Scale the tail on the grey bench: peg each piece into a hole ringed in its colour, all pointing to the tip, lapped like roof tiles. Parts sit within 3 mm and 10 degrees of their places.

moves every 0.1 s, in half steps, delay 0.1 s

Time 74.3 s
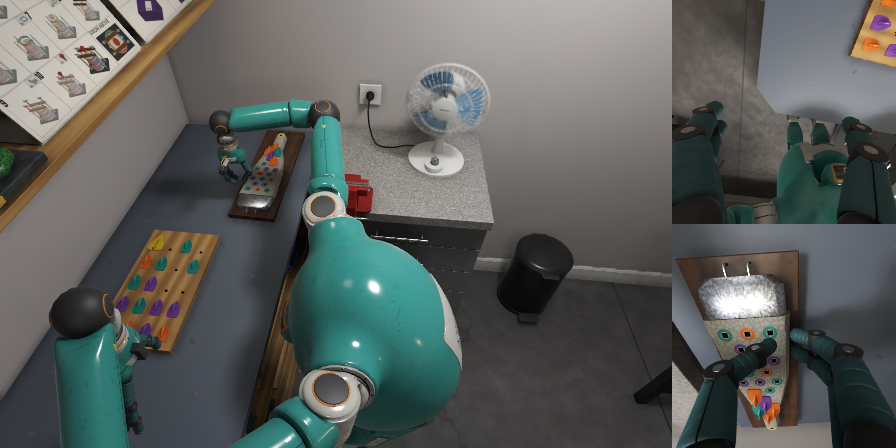C547 R415726510500599510402499518014t500483646i512515647m488515647e487665509 L414681324499600500498500600126t500575645i512426647m488426647e440658263

R442500411
R442500411
R444500410
R444500410
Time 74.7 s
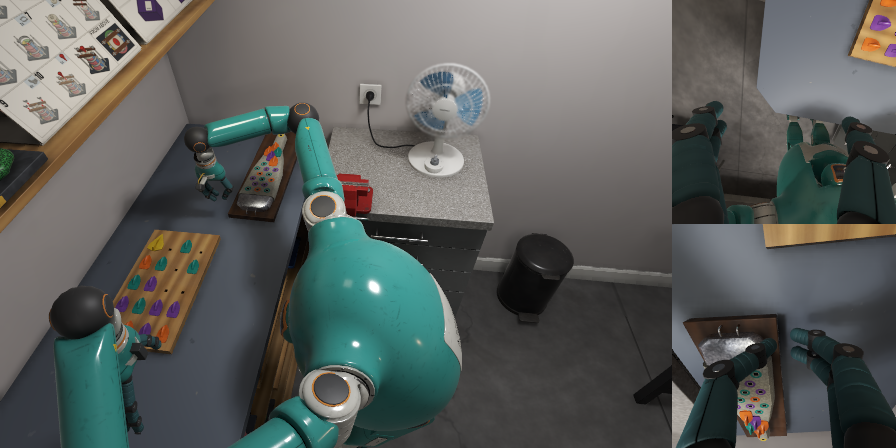C547 R402726490501599510401499517014t500483646i512515647m488515647e471667506 L414681324499600500498500600126t500575645i512426647m488426647e440658263

R442502411498498501500e423500471
R443504413e421500465
R448508419500498500500e427502463
R456518431
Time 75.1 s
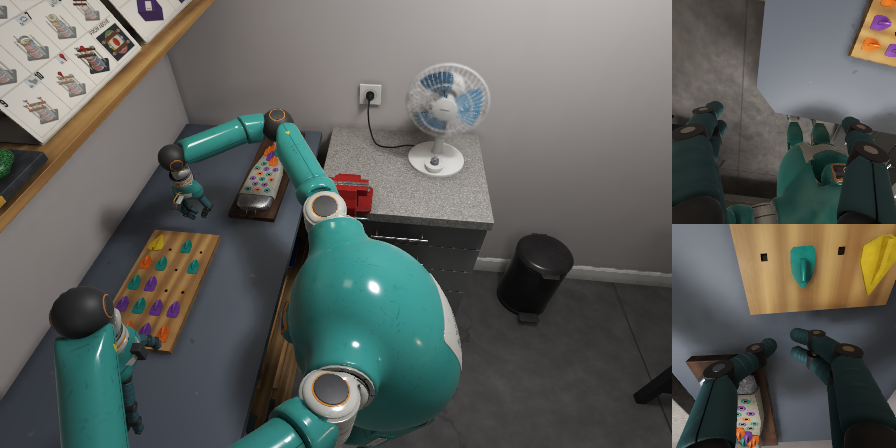C547 R390726470500599510401499516014t500483646i512515647m488515647e453667499 L414681324499600500498500600126t500575645i512426647m488426647e440658263

R469528449
R481534467
R490528482
R495518493500498500500
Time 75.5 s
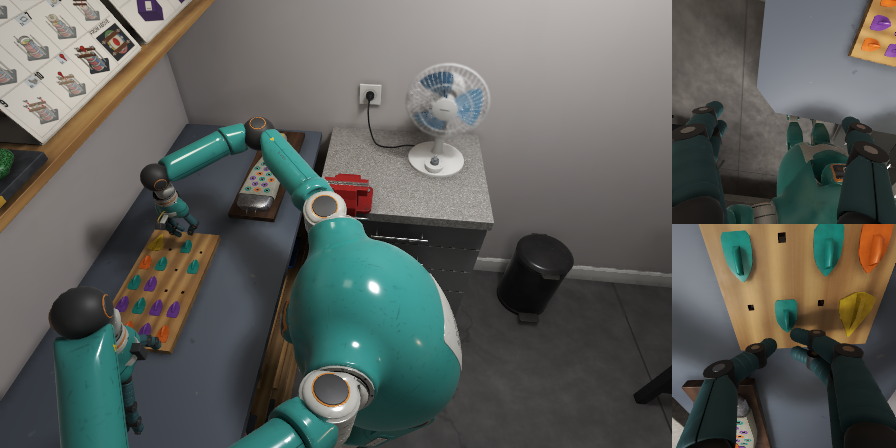C547 R384733460501599510401499515014t500483646i512515647m488515647e446669494 L414681324499600500498500600126t500575645i512426647m488426647e440658263

hold
R501502502
hold
hold
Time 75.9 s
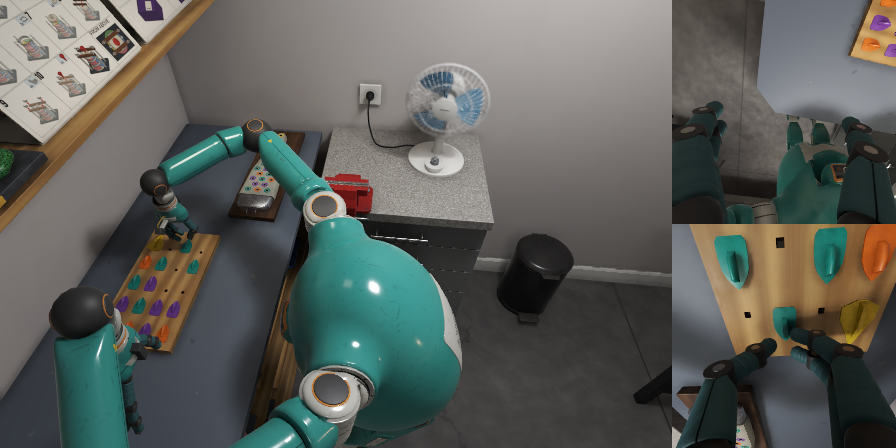C547 R383734460501599510401499515014t500483646i512515647m488515647e445670494 L414681324499600500498500600126t500575645i512426647m488426647e440658263

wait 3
R497512500
R497522500
R499526498
R499526498
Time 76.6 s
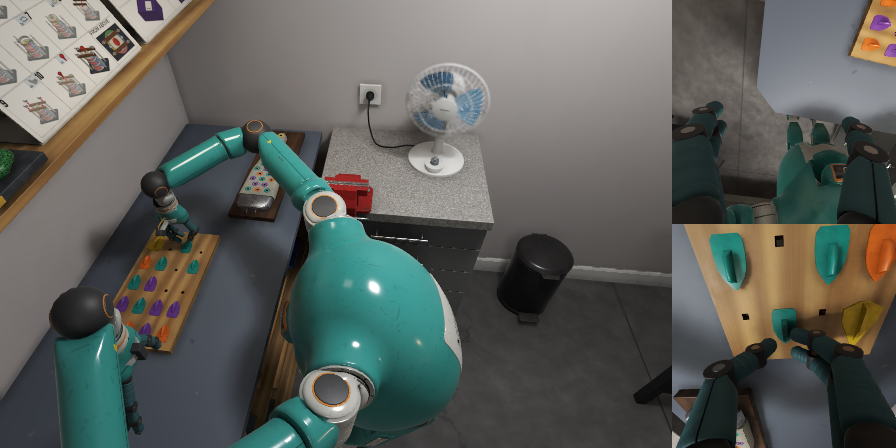C547 R383737460501599511401499515014t500483646i512515647m488515647e445671494 L414681324499600500498500600126t500575645i512426647m488426647e440658263

R500522500
R500512500
R499506498
hold
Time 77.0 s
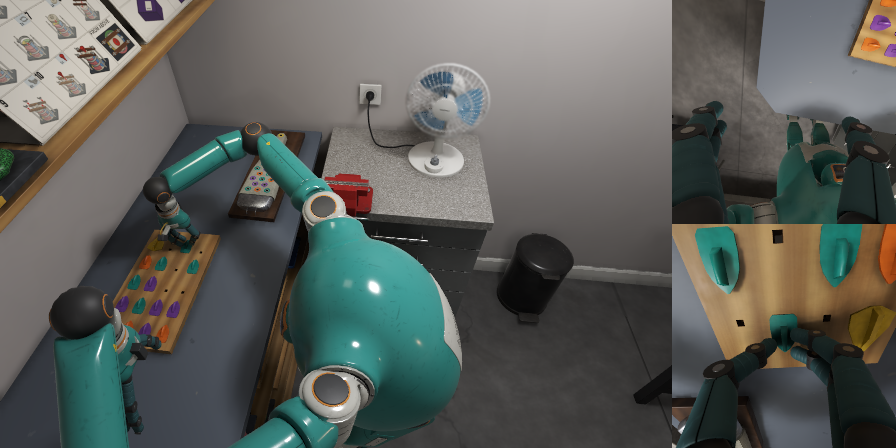C547 R383741460501599510401499515014t500483646i512515647m488515647e444672494 L414681324499600500498500600126t500575645i512426647m488426647e440658263

hold
Rt500505500i500496500m500495500
Rt500506500i500495500m500494500
Rt500506500i500495500m500494500
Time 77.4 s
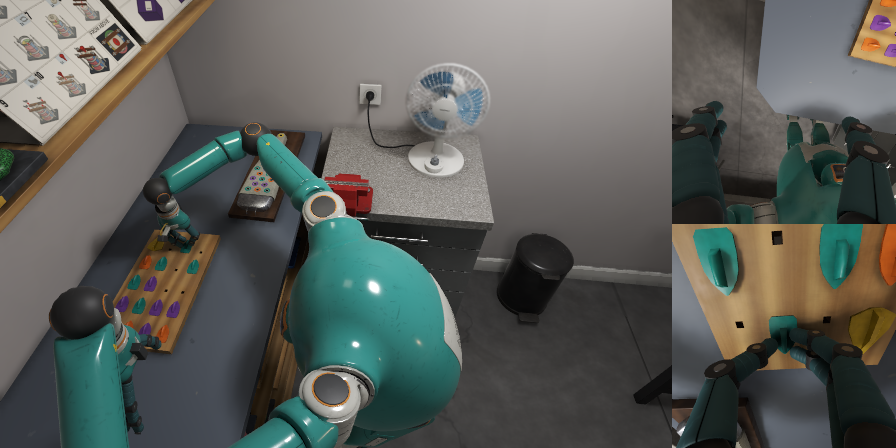C547 R383741460501599510401499515010t500486646i512513647m488513647e444673494 L414681324499600500498500600126t500575645i512426647m488426647e440658263

Rt500501499i500495500m500498499
Ri500495500m500499499
Rt500499500i500497500
Rt500505499i500498499m500496499
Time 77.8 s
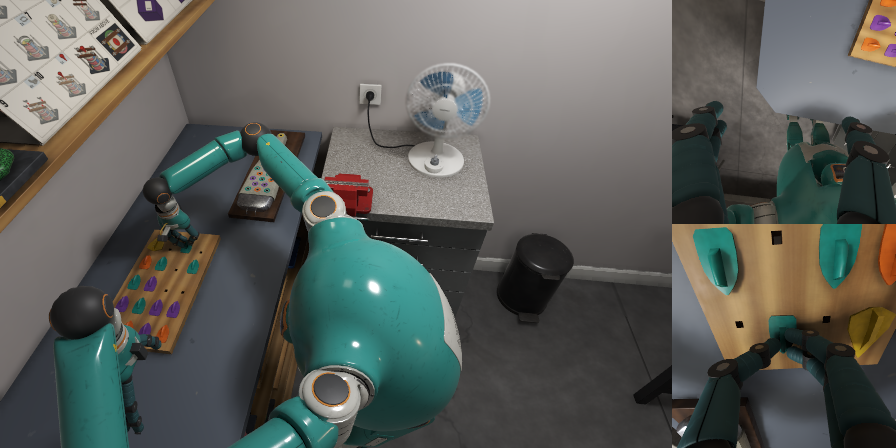C547 R383741460501599510401499515005t500487645i512509647m488510647e444673494 L414681324499600500498500600126t500575645i512426647m488426647e440658263

Rt500507498i500497498m500495498
Rt500505498i500498498m500496499
Rt500503499i500497498
hold
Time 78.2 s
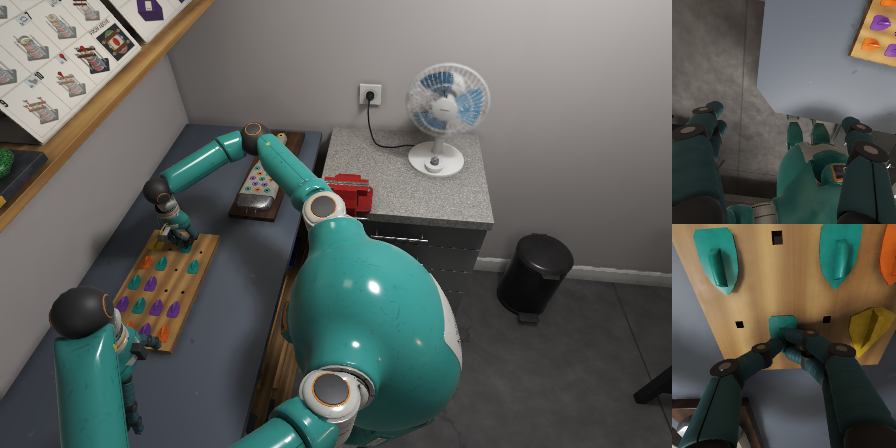C547 R383741460501599510401499515002t500490645i512509647m488508646e444673494 L414681324499600500498500600126t500575645i512426647m488426647e440658263

Ri500496499
hold
R500498500
R500492500
R501482502
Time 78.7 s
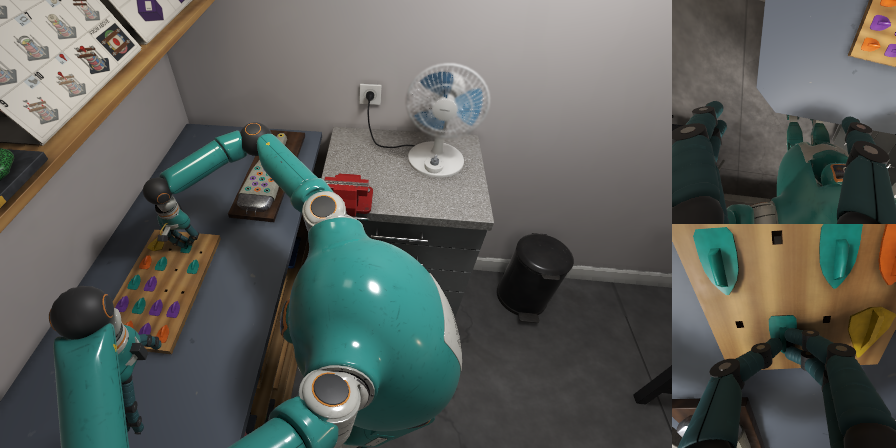C547 R383741460501599511401499515002t500489645i512509647m488508646e444673494 L414681324499600500498500600126t500575645i512426647m488426647e440658263

R502464503
R506450508
R514442527498502501500
R526442550
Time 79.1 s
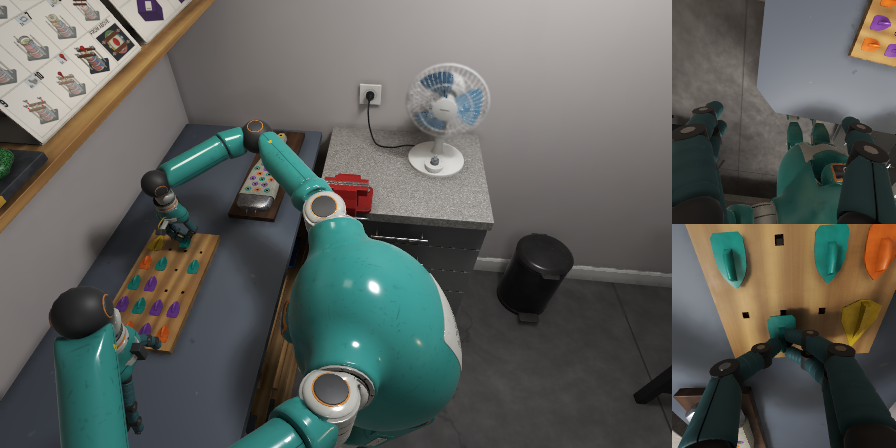C547 R384732461501599510401499515002t500489645i512509647m488508646e448669496 L414681324499600500498500600126t500575645i512426647m488426647e440658263

R539452573
R547470587
R550486595
R551494596
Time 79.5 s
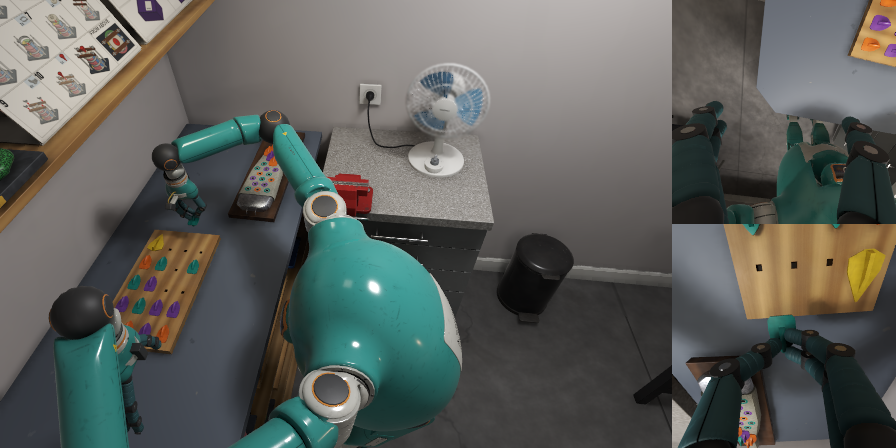C547 R391724476500600510401499516002t500489645i512509647m488508646e459667501 L414681324499600500498500600126t500575645i512426647m488426647e440658263

R551498596
R552500595502502499500
R552500595
R551500596
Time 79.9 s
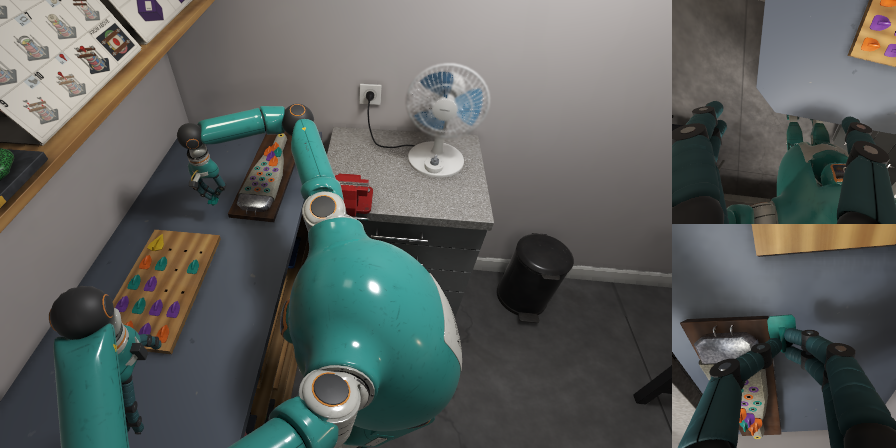C547 R404723500500600510401499516002t500489645i512509647m488508646e479666508 L414681324499600500498500600126t500575645i512426647m488426647e440658263

R552500598
R551500596i500498499e551502506
R552500595
R552500595499502498500
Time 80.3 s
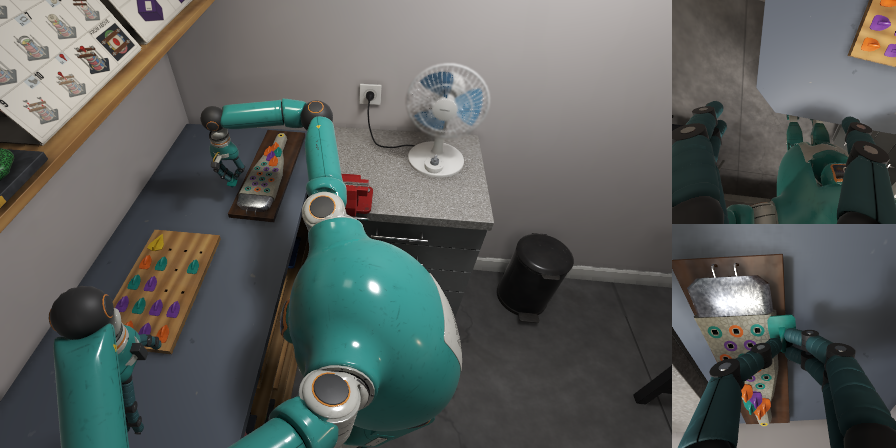C547 R414723519500600510401499516002t500489645i512509647m488508646e488665509 L414681324499600500498500600126t500575645i512426647m488426647e440658263

R553502597
R550500595
R547502587
R542506578
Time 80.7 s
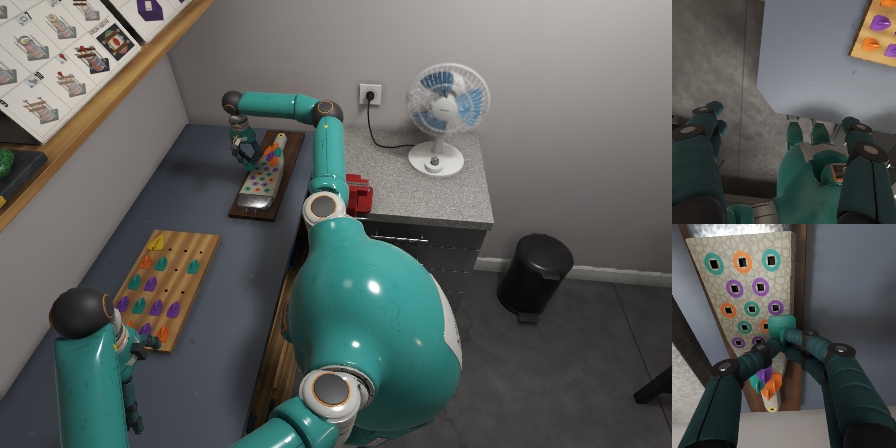C547 R427723542501600509401499517002t500489645i512509647m488508646e496665509 L414681324499600500498500600126t500575645i512426647m488426647e440658263

R534510562
R525514546
R514514527
R505512511
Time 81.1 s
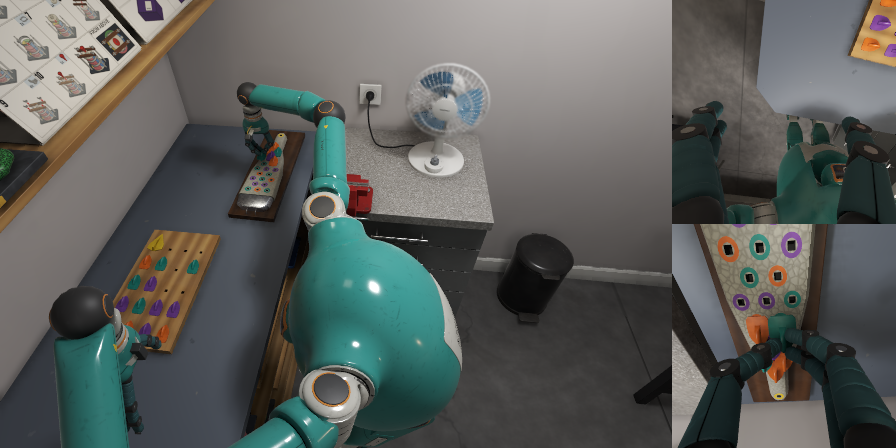C547 R434726555501600509401499517002t500489645i512509647m488508646e496666509 L414681324499600500498500600126t500575645i512426647m488426647e440658263

R502508503
hold
hold
hold
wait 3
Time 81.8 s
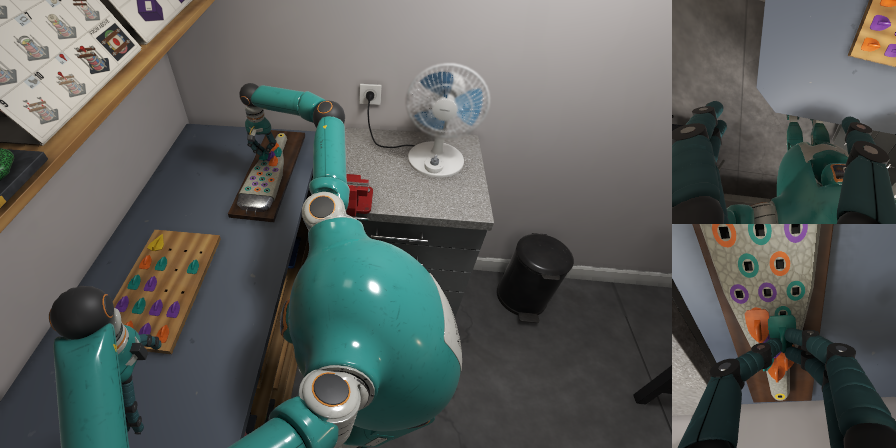C547 R434727556501600509401499517002t500489645i512509647m488508646e496666509 L414681324499600500498500600126t500575645i512426647m488426647e440658263

R497508500
R497514500
R499518498500500503500
R500520500m500496498
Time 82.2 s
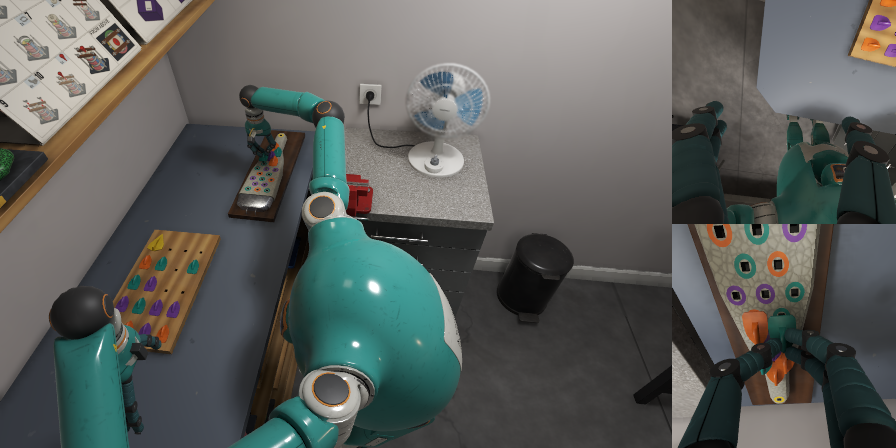C547 R434730556500600509401498517002t500489645i512509647m488508646e496666509 L414681324499600500498500600126t500575645i512426647m488426647e440658263

R501516502
R500514500
R500512500
R500508500
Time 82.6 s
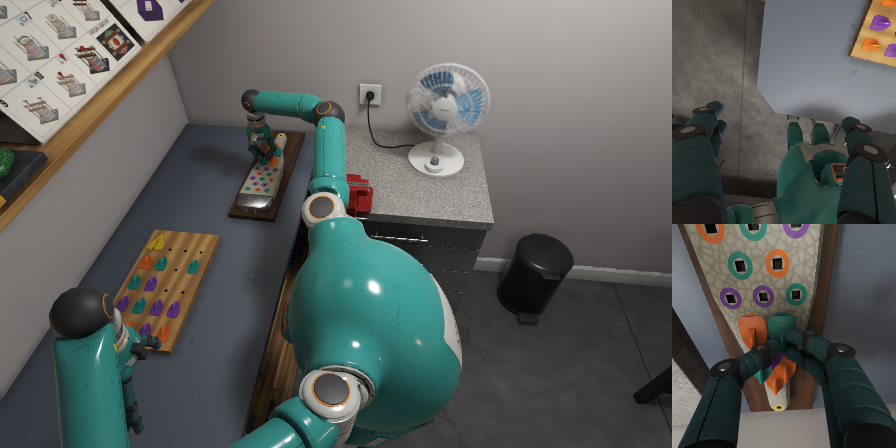C547 R434733556500600509402498517002t500489645i512509647m488508646e496666509 L414681324499600500498500600126t500575645i512426647m488426647e440658263

hold
Rt500504498
Rt500505498
Ri500497499m500496498
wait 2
R500502500t500503499i500499499m500498499
R500500500t500499500i500499500m500500501
Rt500498500i500502500m500501500
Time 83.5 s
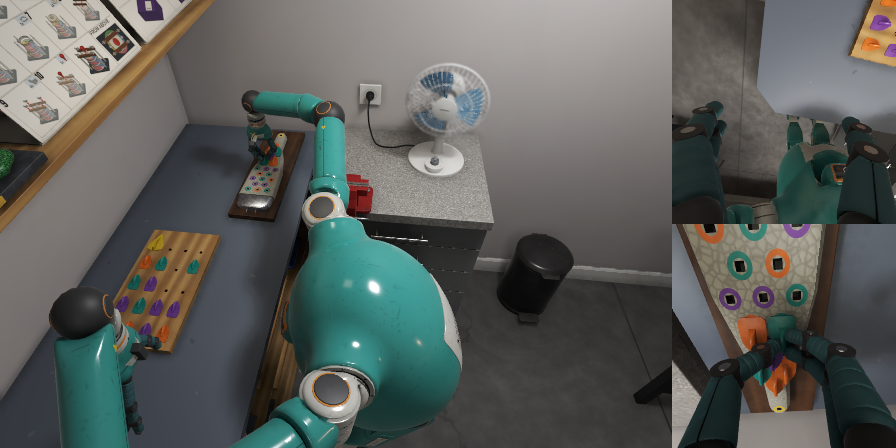C547 R434733556500600509402498517003t500489645i512509647m488508646e496666509 L414681324499600500498500600126t500575645i512426647m488426647e440658263

Rt500497500i500503500m500503500
R500500500t500496500i500504500m500504500
Ri500504500m500504500
R500498500
R500490500m500502500
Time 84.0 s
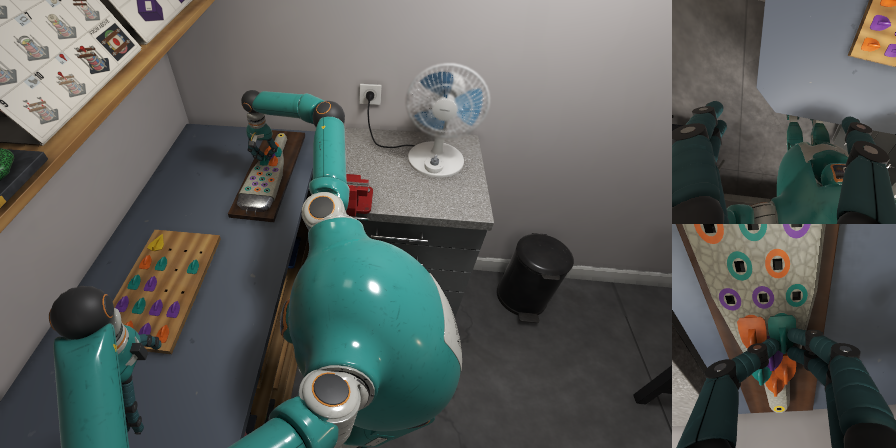C547 R434733556500600509402498517010t500485645i512513646m488512646e496666509 L414681324499600500498500600126t500575645i512426647m488426647e440658263

R499480498i500501500m500502500
R495476482
R488476462
R481480438e514504500
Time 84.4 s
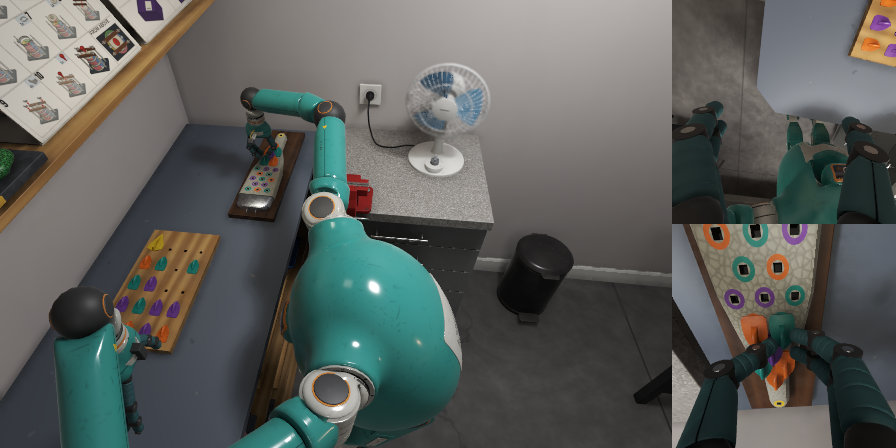C547 R433729553500600509402498517012t500484645i512514646m488514646e497665509 L414681324499600500498500600126t500575645i512426647m488426647e440658263

R472488419
R470494409
R470496401
R469500397
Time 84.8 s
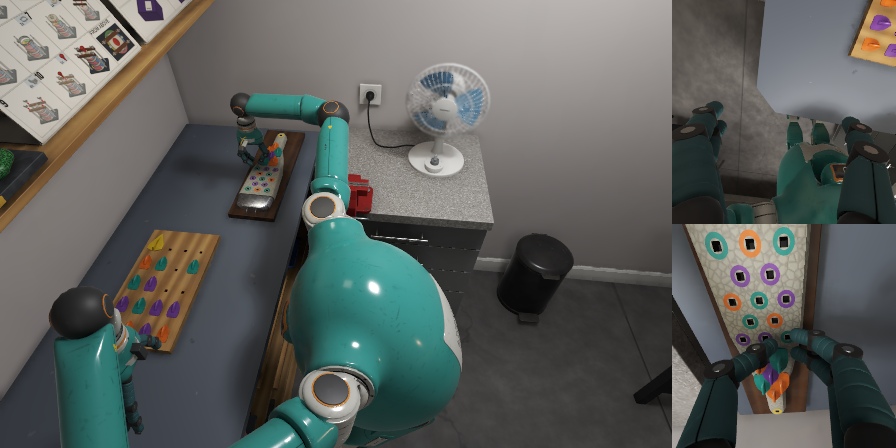C547 R428726538500600510402498517013t500484645i512515646m488514646e499665509 L414681324499600500498500600126t500575645i512426647m488426647e440658263

R468502395
R468500395
R467500398
R467500398498498501500
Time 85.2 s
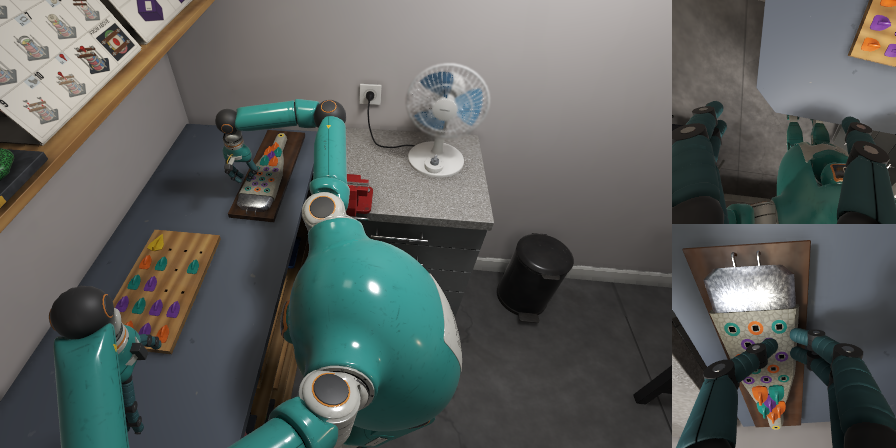C547 R420726512500600510402498517013t500484645i512515646m488514646e494665509 L414681324499600500498500600126t500575645i512426647m488426647e440658263

R467500398
R469500397
R469500397
R467500398
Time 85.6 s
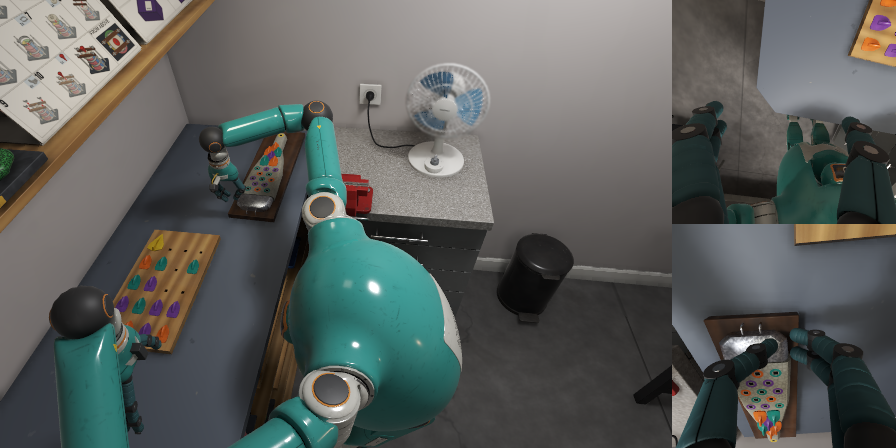C547 R414726492499600510401498516013t500484645i512515646m488514646e485665509 L414681324499600500498500600126t500575645i512426647m488426647e440658263

R467500398e425500484
R467500398
R467498398
R469502397
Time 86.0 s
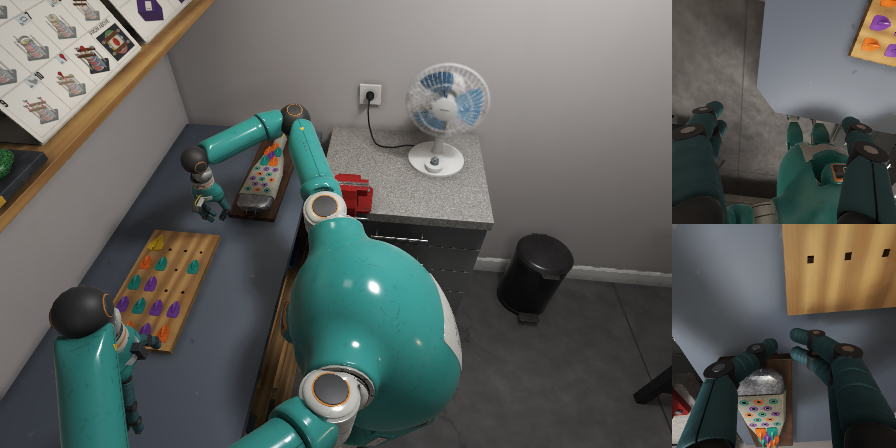C547 R406726466500600510401498516013t500484645i512515646m488514646e464666503 L414681324499600500498500600126t500575645i512426647m488426647e440658263

R467500398500498500500
R467500398e415496449
R469500400e420492442
R469500400
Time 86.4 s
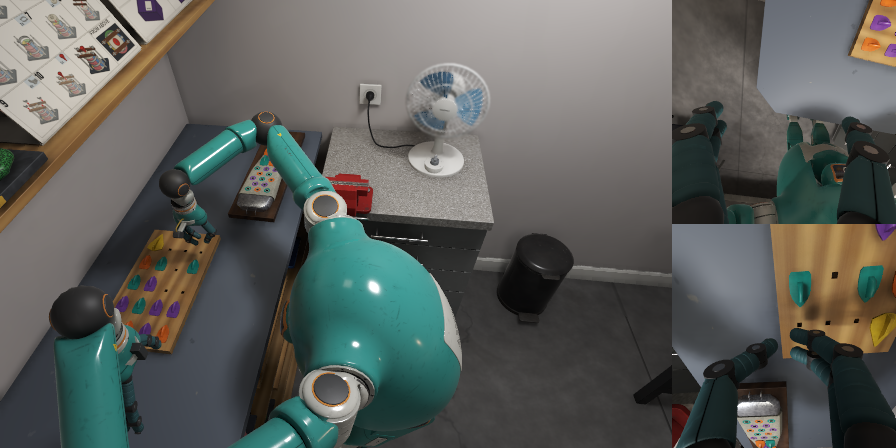C547 R400726446500599510401498516013t500484645i512515646m488514646e449666496 L414681324499600500498500600126t500575645i512426647m488426647e440658263

R469500397
R467498398
R469504400
R472510407
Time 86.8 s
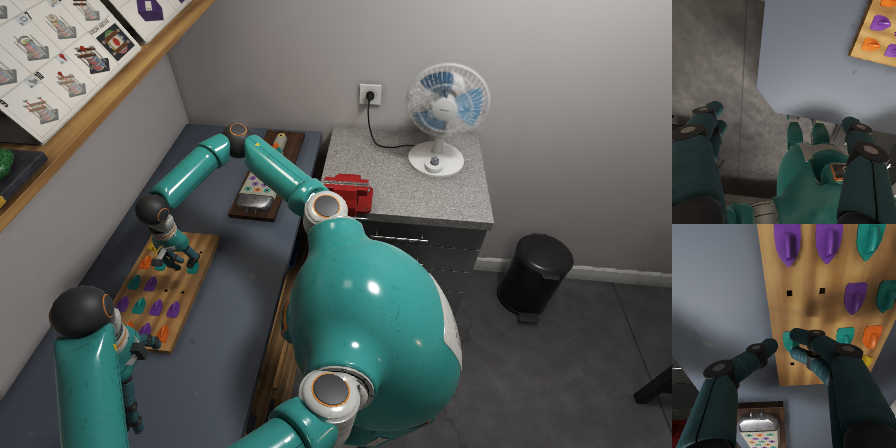C547 R393726423500599510401499516013t500484645i512515646m488514646e433666480 L414681324499600500498500600126t500575645i512426647m488426647e440658263

R475518420500498500500
R481526442e470510450
R489532464e480510465
R495526482
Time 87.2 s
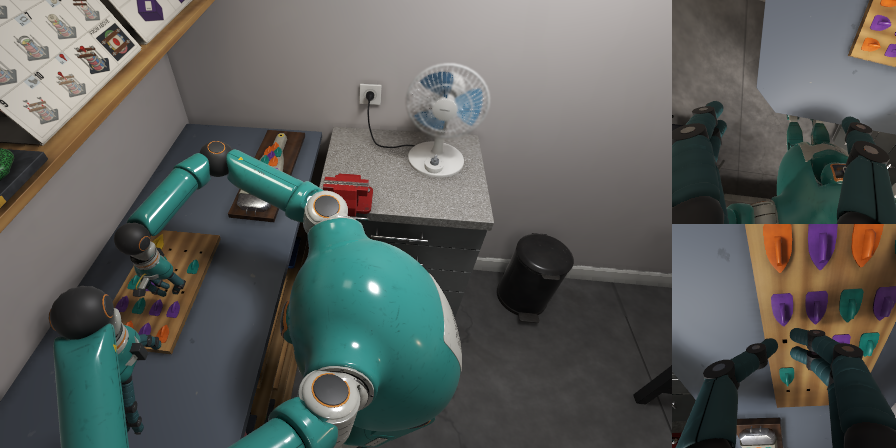C547 R387730405501599511401499515013t500484645i512515646m488514646e422669464 L414681324499600500498500600126t500575645i512426647m488426647e440658263

R498518494
R500510500
R500502500
hold
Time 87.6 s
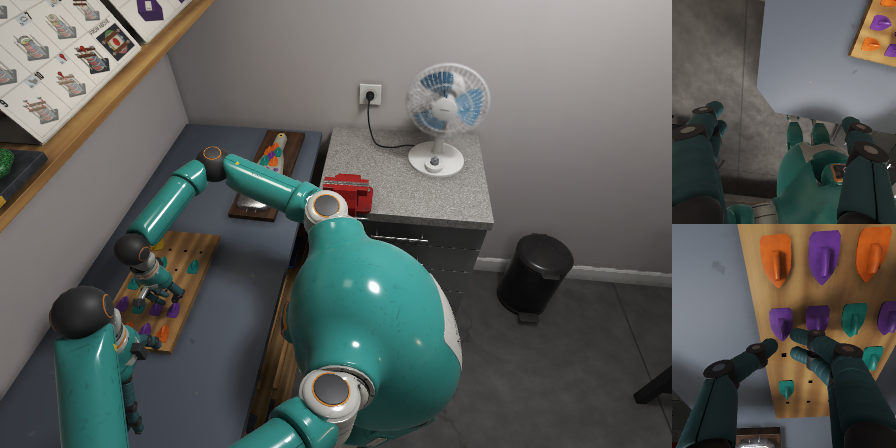C547 R387734403500599510401499515013t500484645i512515646m488514646e421670463 L414681324499600500498500600126t500575645i512426647m488426647e440658263

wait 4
R503508500
R503514500
R503520500
R504524499
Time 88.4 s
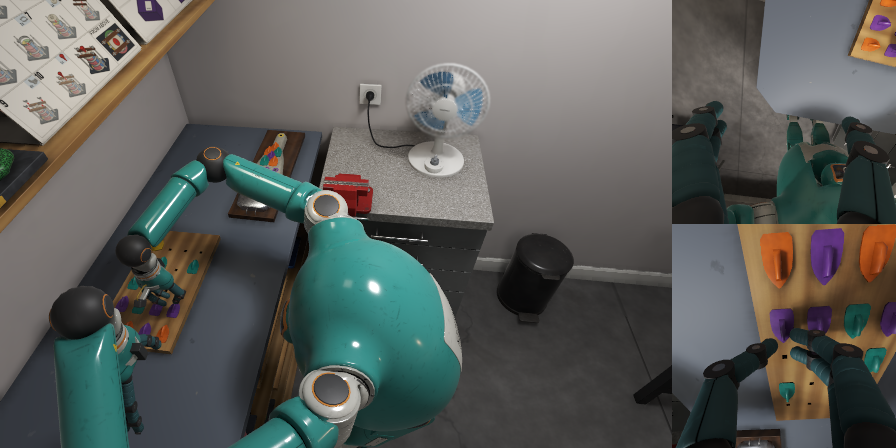C547 R387735403500599510401499515013t500484645i512515646m488514646e421671463 L414681324499600500498500600126t500575645i512426647m488426647e440658263

R503524500
R500518500
R500512500
R500508500
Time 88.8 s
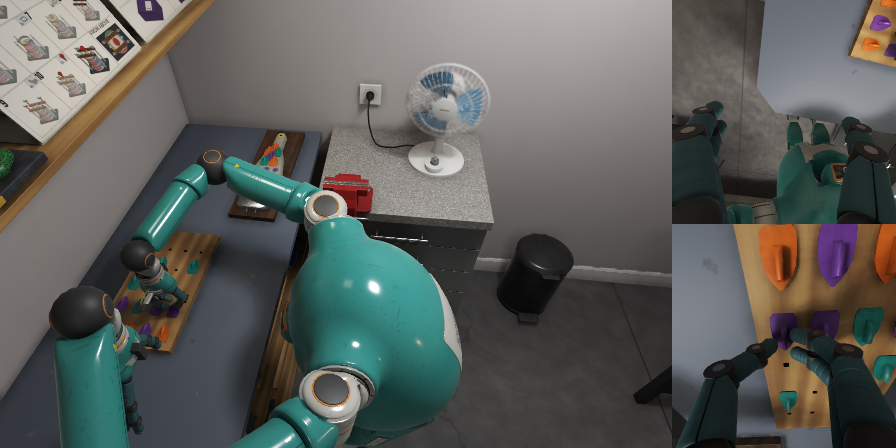C547 R388740403500599510401499515013t500484645i512515646m488514646e421673463 L414681324499600500498500600126t500575645i512426647m488426647e440658263

hold
hold
R500500500t500504500i500496500m500497500
Ri500495500m500496500
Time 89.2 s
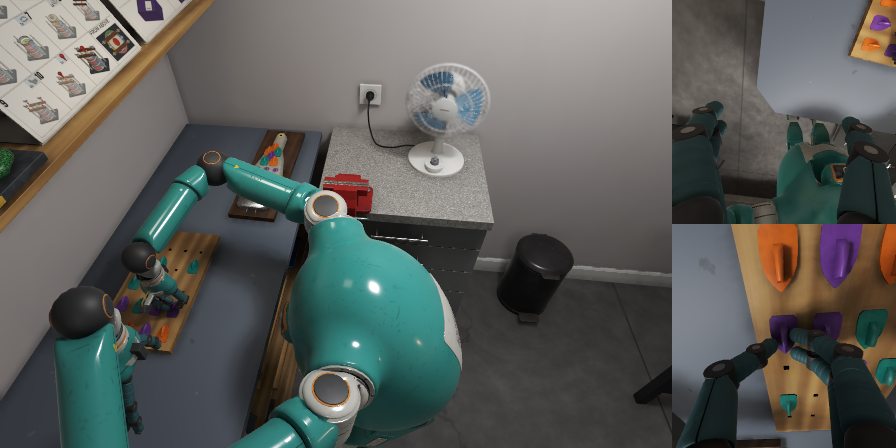C547 R388741403500599510401499515011t500485645i512514646m488514646e420674463 L414681324499600500498500600126t500575645i512426647m488426647e440658263

Rt500504500
Rt500504500i500495500m500496500
Rt500504500i500495500m500496500
Rt500504500i500500499m500496500
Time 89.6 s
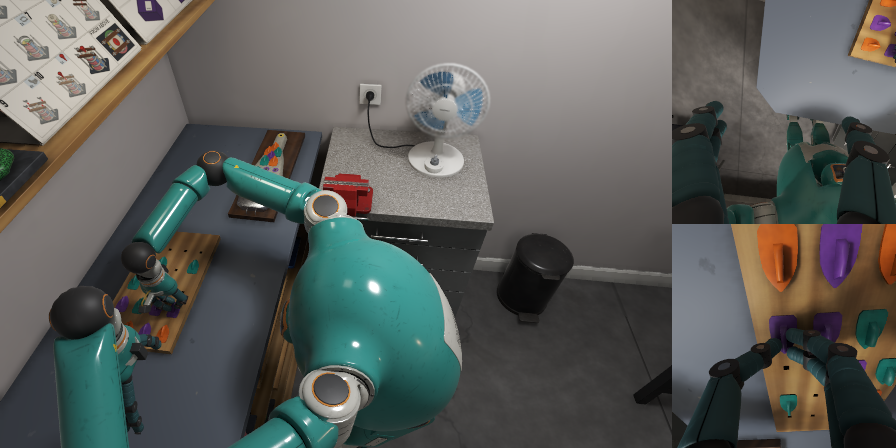C547 R388741403500599510401499515003t500489645i512510647m488510646e420674463 L414681324499600500498500600126t500575645i512426647m488426647e440658263

Rt500499500i500500499m500495500
Rt500503498i500496498m500498499
Rt500506497i500493498m500497498
Rt500506498i500494499m500499499
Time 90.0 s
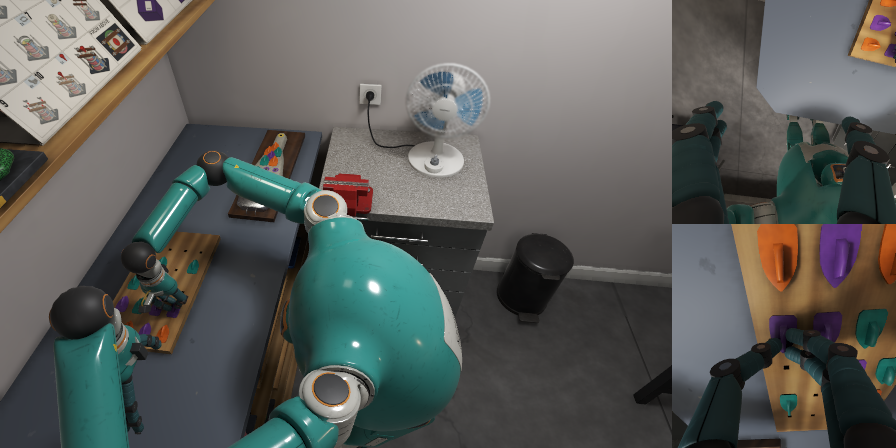C547 R388741403500599510401499515002t500490645i512509646m488508646e420674463 L414681324499600500498500600126t500575645i512426647m488426647e440658263

Ri500496499m500498499
hold
hold
R500492500
R501482502
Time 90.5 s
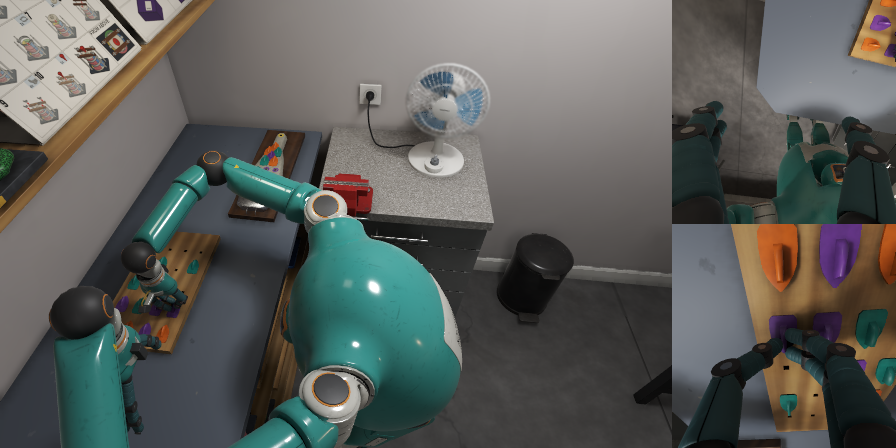C547 R388741403500599510401499515001t500490645i512509647m488509646e420674463 L414681324499600500498500600126t500575645i512426647m488426647e440658263

R502464503
R504450509
R510442528e520468525
R518442551e533462543
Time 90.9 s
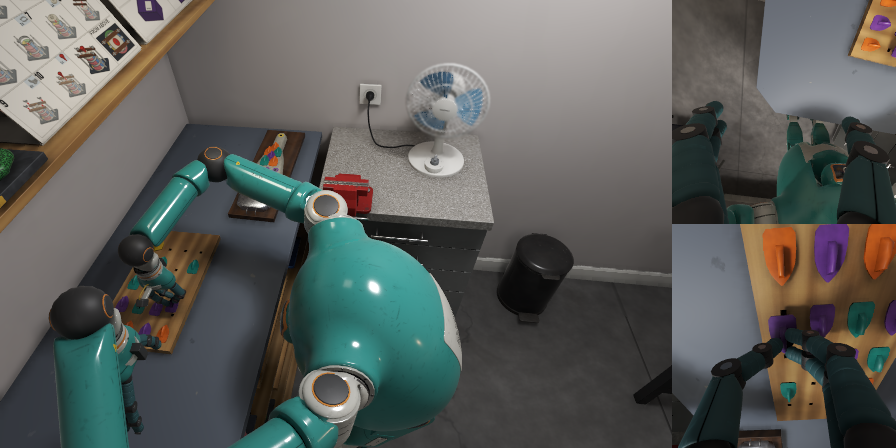C547 R388734404500599510401499515001t500490646i512509647m488509647e422670465 L414681324499600500498500600126t500575645i512426647m488426647e440658263

R530454574t500503499
R537468591
R539484597
R539494597t500504498
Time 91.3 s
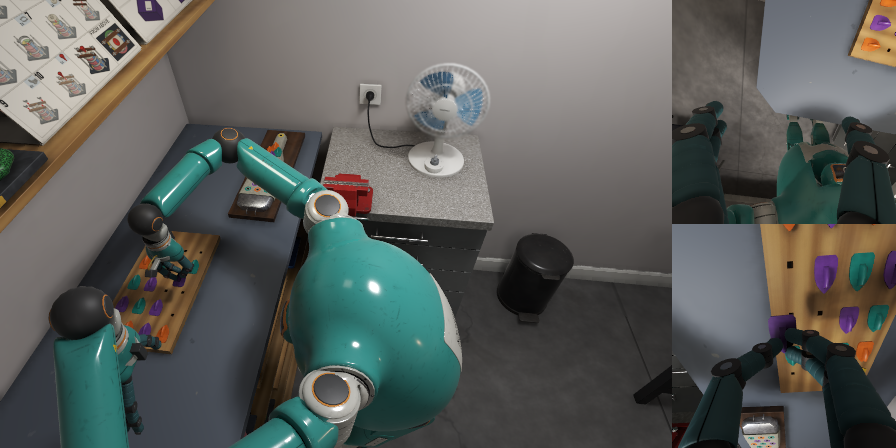C547 R394724419500599510401498515001t500490646i512509647m488509647e432665478 L414681324499600500498500600126t500575645i512426647m488426647e440658263

R540498599
R541500600
R540500599
R540500599
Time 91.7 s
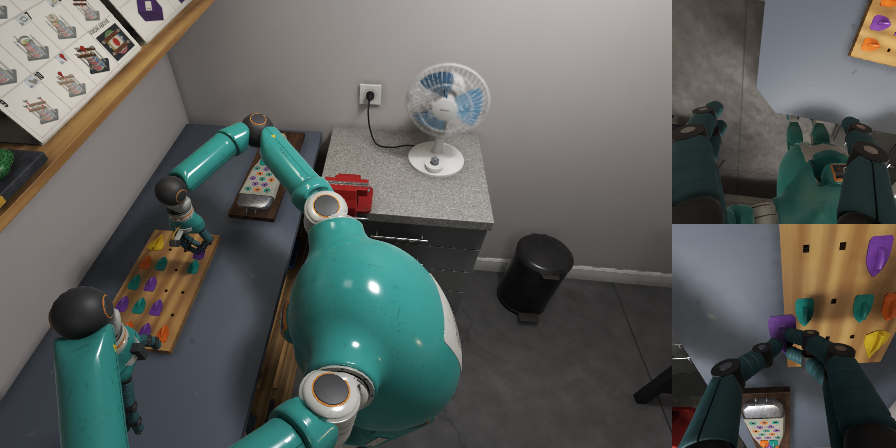C547 R404723444500600510401498515001t500490645i512509647m488509647e454665498 L414681324499600500498500600126t500575645i512426647m488426647e440658263

R540500599
R539500600
R539500600
R540500599
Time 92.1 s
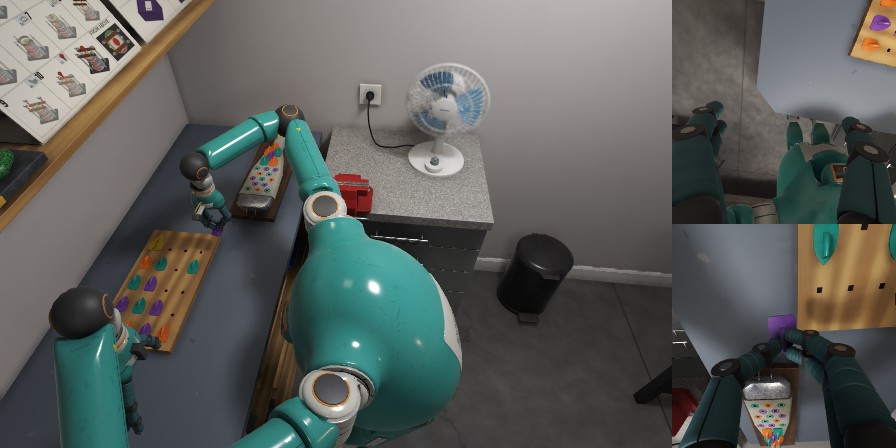C547 R413723467500600510401498515001t500490645i512509647m488509647e475665507 L414681324499600500498500600126t500575645i512426647m488426647e440658263

R539500597
R540500599
R540500599500502500500e577506505
R540500599
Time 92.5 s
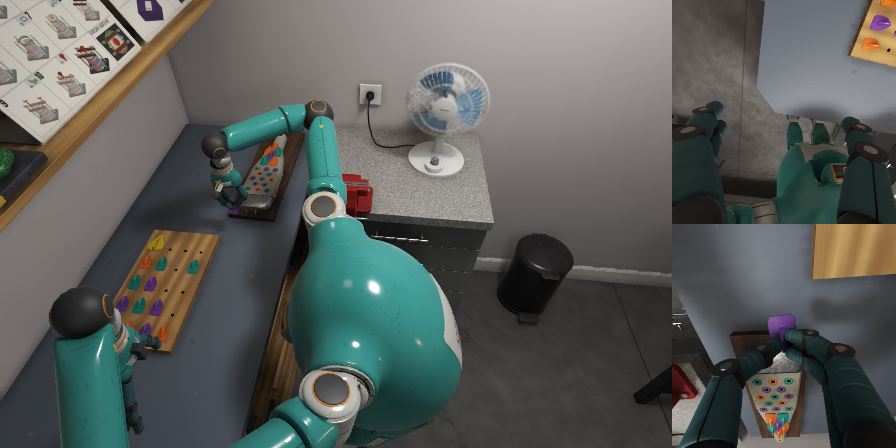C547 R421723486500600510401498515001t500490645i512509647m488509647e490664509 L414681324499600500498500600126t500575645i512426647m488426647e440658263

R539500600
R540502599
R540500599
R540500599
